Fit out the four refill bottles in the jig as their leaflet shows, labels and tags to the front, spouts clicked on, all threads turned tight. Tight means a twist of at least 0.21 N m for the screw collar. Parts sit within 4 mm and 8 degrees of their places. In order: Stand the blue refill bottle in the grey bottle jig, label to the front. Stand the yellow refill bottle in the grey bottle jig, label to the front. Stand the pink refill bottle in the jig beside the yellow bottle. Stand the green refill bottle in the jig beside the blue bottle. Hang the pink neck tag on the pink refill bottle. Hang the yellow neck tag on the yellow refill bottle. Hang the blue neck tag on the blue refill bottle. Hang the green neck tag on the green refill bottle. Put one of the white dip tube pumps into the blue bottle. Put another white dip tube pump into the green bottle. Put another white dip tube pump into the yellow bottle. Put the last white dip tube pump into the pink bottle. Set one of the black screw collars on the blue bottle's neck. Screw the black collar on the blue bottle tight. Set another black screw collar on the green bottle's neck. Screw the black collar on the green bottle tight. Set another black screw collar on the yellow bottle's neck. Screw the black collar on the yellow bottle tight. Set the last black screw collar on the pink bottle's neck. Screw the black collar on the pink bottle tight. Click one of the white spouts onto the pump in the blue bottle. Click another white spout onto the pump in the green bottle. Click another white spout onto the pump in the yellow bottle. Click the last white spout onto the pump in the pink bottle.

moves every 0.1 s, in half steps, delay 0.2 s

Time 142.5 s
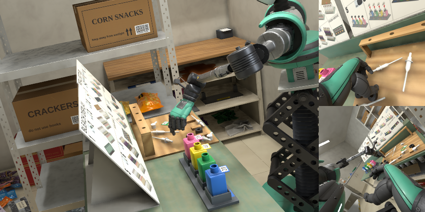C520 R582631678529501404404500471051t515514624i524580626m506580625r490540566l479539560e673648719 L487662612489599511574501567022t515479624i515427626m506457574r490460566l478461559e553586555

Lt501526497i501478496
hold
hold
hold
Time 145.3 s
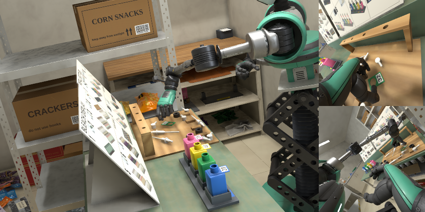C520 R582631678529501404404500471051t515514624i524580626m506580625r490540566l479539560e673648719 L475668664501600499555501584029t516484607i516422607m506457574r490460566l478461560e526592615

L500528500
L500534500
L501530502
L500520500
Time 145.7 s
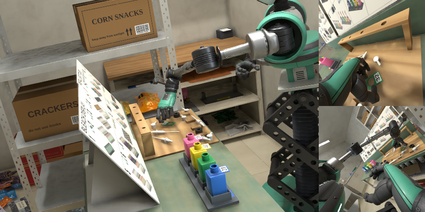C520 R582631678529501404404500471051t515514624i524580626m506580625r490540566l479539560e673648719 L475672664501600499555501584029t516484607i516422607m506457574r490460566l478461560e526594615

L500508500
hold
hold
Lt501495500i501505501
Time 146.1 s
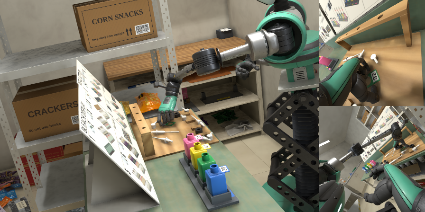C520 R582631678529501404404500471051t515514624i524580626m506580625r490540566l479539560e673648719 L475675664500600499555501584029t516484607i516422607m506457574r490460566l478461560e527596616

hold
hold
Lt500497500i500505500
Lt500498500i500505500
Li500505500
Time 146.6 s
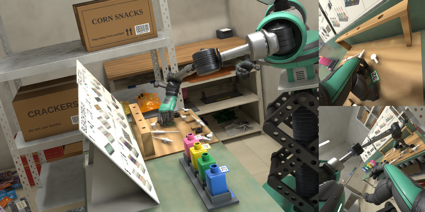C520 R582631678529501404404500471051t515514624i524580626m506580625r490540566l479539560e673648719 L475675664500600499555501584022t516479607i517427608m506457574r490460566l478461560e527596616

Lt500501500i500501500
Lt500500499i500502499m500500499r500500499l501500499
Lt500498499i501503499m500500497r500500497l501500497
hold
Lt501496499i501505499m500500497r500500497
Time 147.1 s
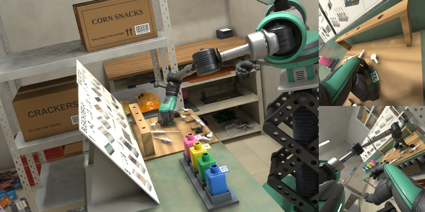C520 R582631678529501404404500471051t515514624i524580626m506580625r490540566l479539560e673648719 L475675664500600499555501584020t516479607i517430608m506457574r490460566l478461560e527596616

L500498500t500496499m500500497r500500497l500500498
L500494500m500500497l500500498
L500488500m500500497r500500497l500500498e498486501
L500480500m500500497r500500497l500499498
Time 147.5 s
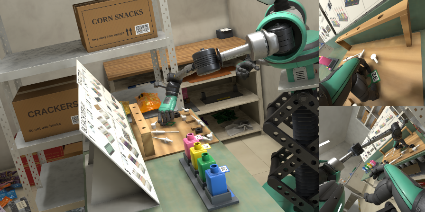C520 R582631678529501404404500471051t515514624i524580626m506580625r490540566l479539560e673648719 L475675664500600499555501584020t517478607i517430608m506457570r490460562l479461556e527596616

L500476500
L502476495498502501500m500499498r500499498l500499498
L503474490498504501500
L507472474500512500500
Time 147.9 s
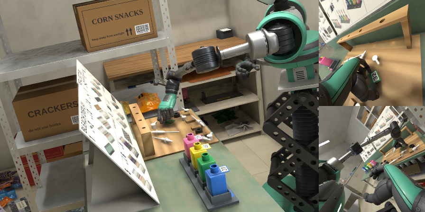C520 R582631679529501404404500471051t515514624i524580626m506580625r490540566l479539560e673648719 L475672664500600499555501584020t517478607i517430608m506457566r490460559l478460554e526593616

L511468453500524500500m500500499r499499499
L517462424500536500500
L524458402499548498500
L528456386499554498500e547458342
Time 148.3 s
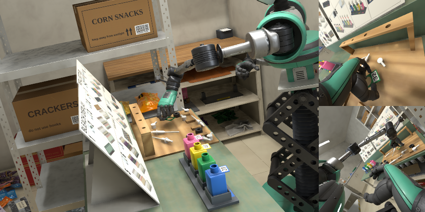C520 R582631679529500404404500471051t515514624i524580626m506580625r490540566l479539560e673648719 L476666659500600498562502579020t517478607i517430608m506456565r490459558l478459553e526589607

L532456380499558498500e571468336
L535456381501560497500e597482337
L535456381499560498500e621502344
L534454379500560500500e644518359
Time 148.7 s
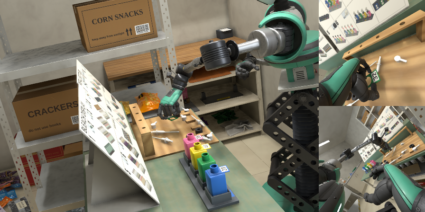C520 R582631678529501404404500471051t515514624i524580626m506580625r490540566l479539560e673648719 L481658637499600498586502552020t517478607i517430608m506456565r490458557l478459553e535582577

L533454377500558500500
L532458375500558500500
L530462374500560500500
L529470372499560498500
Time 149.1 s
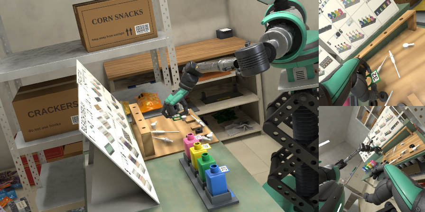C520 R582631678529501404404500471051t515514624i524580626m506580625r490540566l479539560e673648719 L488649613500600498599501512020t517478607i517430608m506456565r490458557l478459553e563585549

L531478372499560498500e620538483
L532488369500560500500e595532495
L532494369500562500500e571526500
L532498369500562500500e542520503
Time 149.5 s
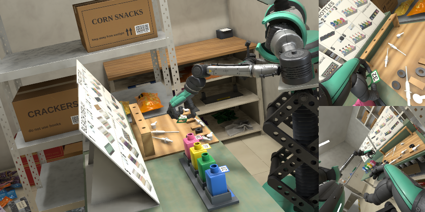C520 R582631679529501404404500471051t515514624i524580626m506580625r490540566l479539560e673648719 L496643585500600499594499466020t517478607i517430608m506456565r490458557l478459553e597595540

L533500371499562498500e512520504
L530500370499562498500
L532500369497562499500
L531502372497560499500
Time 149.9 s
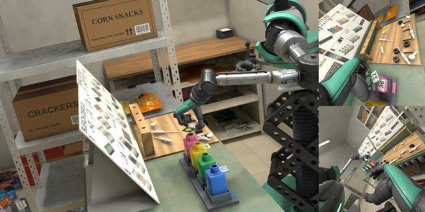C520 R583631678529501404404500471051t515514624i524580626m506580625r490540566l479539560e673648719 L502642563499600500575501434020t517478607i517430608m506456565r490458557l478459553e602598541

L531504376499558498500
L526506391499552498500
L520510415497542497500
L514512443497530497500
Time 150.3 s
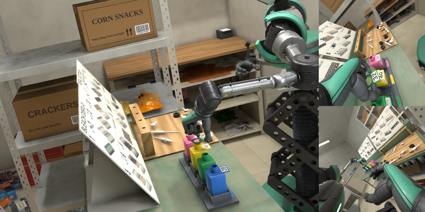C520 R583631678529501404404500471051t515514624i524580626m506580625r490540566l479539560e674648719 L509643537498600501543502410020t517478607i517430608m506456565r490458557l478459553e595597540

L509514468497518497500
L503510486
hold
L500500500
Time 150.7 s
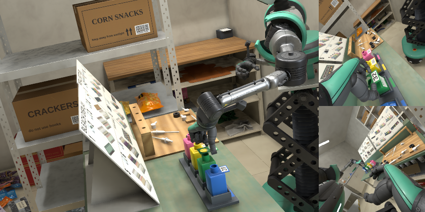C520 R582631678529501404404500471051t515514624i524580626m506580625r490540566l479539560e674648719 L512645524497600502522502402020t517478607i517430608m506456565r490458557l478459553e585593541

hold
hold
L500502500499500498500
L501504502
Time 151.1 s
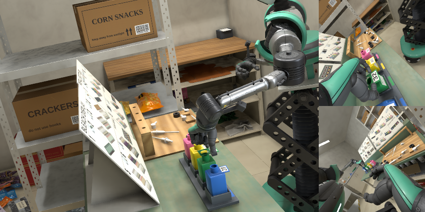C520 R582631678529501404404500471051t515514624i524580626m506580625r490540566l479539560e673648719 L512645524498600501521501402020t517478607i517430608m506456565r490458557l478459553e584593541

L501510502501500497500
L501516502
L500520500
L500524500
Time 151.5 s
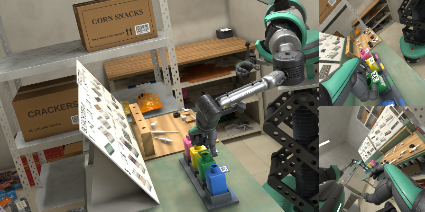C520 R582631678529501404404500471051t515514624i524580626m506580625r490540566l479539560e673648719 L513647524500600501521501402020t517478607i517430608m506456565r490458557l478459553e584592541

L500520500
L500514500
L500506500
hold
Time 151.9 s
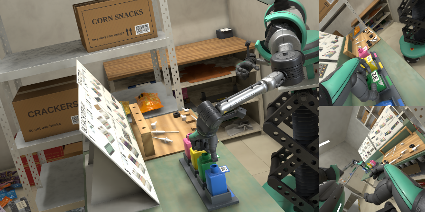C520 R582631678529501404404500471051t515514624i524580626m506580625r490540566l479539560e673648719 L512651524500600501521501402020t517478607i517430608m506456565r490458557l478459553e583592542

L501500502
hold
L500500500
Lt500498499i500503499
L500502500t499500500i500501500
Lt500501500i500499500e503506501
L500498500t500502500i500498500
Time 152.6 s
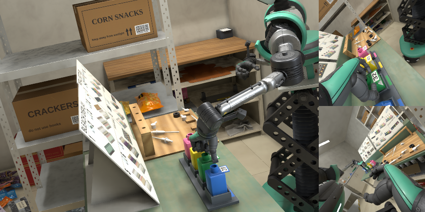C520 R582631678529501404404500471051t515514624i524580626m506580625r490540566l479539560e673648719 L512652524500600501521501402020t517478607i517430608m506456565r490458557l478459553e583593542

Lt500503500i500497500
L500498500t499505500i499494500m500500502r500500502l500500501
L499496503500498500500i499493499m500501505r500500503
L498488505500496500500i499495499m500500506r500501503l501502503
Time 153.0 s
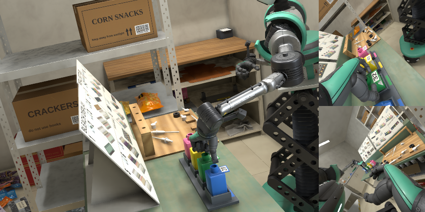C520 R582631678529501404404500471051t515514624i524580626m506580625r490540566l479539560e673648719 L512652524500600501521501402023t517480607i517428608m506456565r490458557l478459553e583593542

L493474520500486500500m500500506r500500502l501502503
L486462540500472500500m500500505r500500502l501501503
L476458565498452501500r500500502l501501503
L466462593498432501500r500500502l500500502e571524495
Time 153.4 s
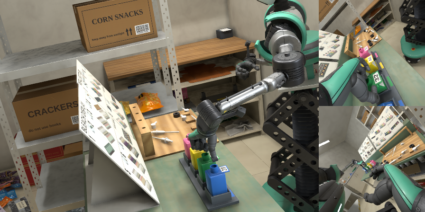C520 R582631678529501404404500471051t515514624i524580626m506580625r490540566l479539560e673648719 L512650525500600501525501403030t516484607i516422607m506456571r490459561l479461555e585594541

L460476611500424500500r500500502l500500502e566522500
L456492612501426502500r500500502
L464506594501440502500r500500502l500500502
L475508568501458504500
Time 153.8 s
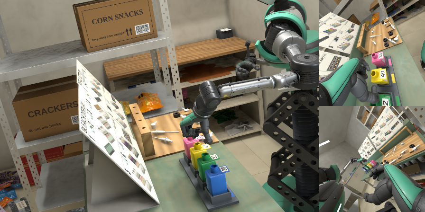C520 R583631678529501404404500471051t515514624i524580626m506580625r490540566l479539560e673648719 L504643545501600499567499426030t516484607i516422607m506457574r490459564l478461558e600597540

L486506540503474503500r500501501
Lr500501501
L499502503
hold
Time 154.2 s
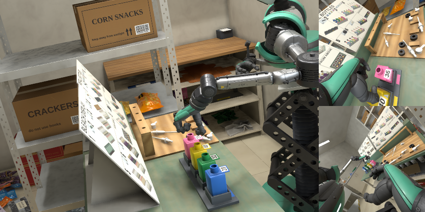C520 R582631679529501404404500471051t515514624i524580626m506580625r490540566l479539560e673648719 L500644556500600500584500446030t516484607i516422607m506457574r490459565l478461560e602596540

hold
hold
Lt501502504i499497506
Lt502509512i498489514
Lt501518516i499479516
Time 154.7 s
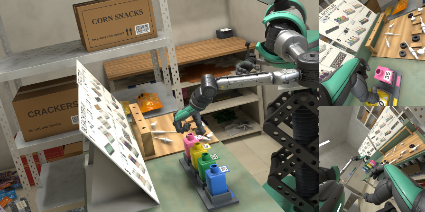C520 R582631678529501404404500471051t515514624i524580626m506580625r490540566l479539560e673648719 L499644557500600500585500447030t516484607i516422608m506457574r490460566l478461560e602597540

Lt498524511i501478509
Lt499518504
Lt499510500i501494500
hold
